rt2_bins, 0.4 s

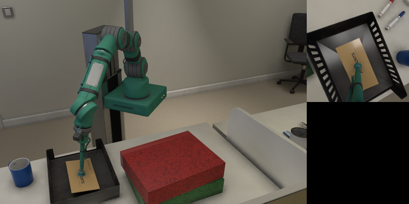R 119 -655 16, -7 -15 -99, -85 -51 14, 0. Camera 770 -1371 824, -36 82 -45, 92 40 -1

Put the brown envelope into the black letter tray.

0 128 127 121 127 128 128 0
